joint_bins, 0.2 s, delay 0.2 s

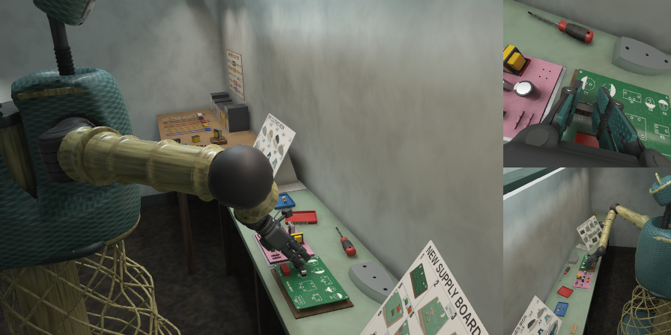R joints 97 48 48 130 23 62 105, 647 -181 59, 63 4 -77, 6 -100 0, 27. Torso joints 727. Camera 344 -1323 778, 14 93 -34, 98 -18 -7

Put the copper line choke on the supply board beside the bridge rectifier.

128 128 128 128 128 128 128 95 128
